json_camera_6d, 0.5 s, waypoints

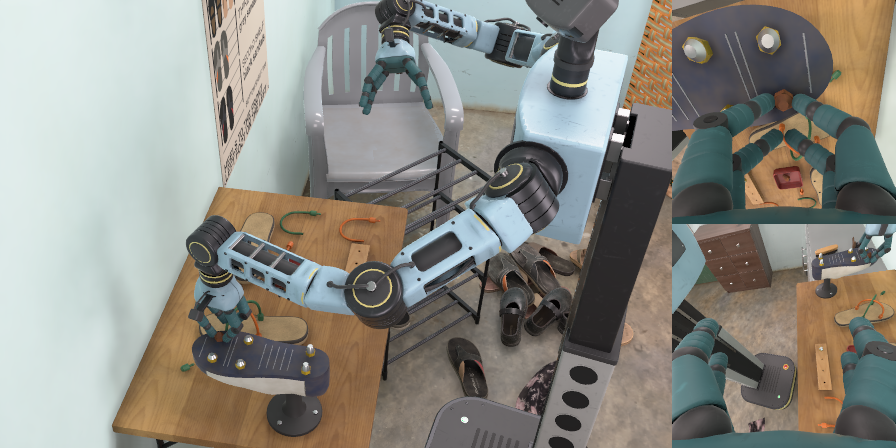R 124 -252 1675, -1 95 -30, -97 6 22, 112, tips 19 -66 131, 19 66 131, -19 66 131, -19 -66 131. L -211 193 1528, 0 75 66, -92 -26 29, 14, tips 18 14 131, 19 -16 131, -19 -8 129, -19 9 129. Base. Camera 1341, 0 -75 -66
{"right": {"position": [0.124, -0.252, 1.675], "rotation": [-0.231, -0.299, -0.926, -0.973, 0.058, 0.224], "gripper": 0.112, "thumb": [0.019, -0.066, 0.131], "index": [0.019, 0.066, 0.131], "middle": [-0.019, 0.066, 0.131], "ring": [-0.019, -0.066, 0.131]}, "left": {"position": [-0.211, 0.193, 1.528], "rotation": [-0.392, 0.611, -0.688, -0.920, -0.260, 0.293], "gripper": 0.014, "thumb": [0.018, 0.014, 0.131], "index": [0.019, -0.016, 0.131], "middle": [-0.019, -0.008, 0.129], "ring": [-0.019, 0.009, 0.129]}, "base": [0.000, 0.000, 0.000]}

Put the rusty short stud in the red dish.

{"right": {"position": [0.124, -0.252, 1.675], "rotation": [-0.231, -0.299, -0.926, -0.973, 0.058, 0.224], "gripper": 0.112, "thumb": [0.019, -0.066, 0.131], "index": [0.019, 0.066, 0.131], "middle": [-0.019, 0.066, 0.131], "ring": [-0.019, -0.066, 0.131]}, "left": {"position": [-0.228, 0.194, 1.527], "rotation": [0.489, 0.580, -0.651, -0.872, 0.321, -0.370], "gripper": 0.000, "thumb": [0.018, 0.011, 0.130], "index": [0.019, -0.010, 0.129], "middle": [-0.019, -0.011, 0.129], "ring": [-0.019, 0.012, 0.130]}, "base": [0.000, 0.000, 0.000]}
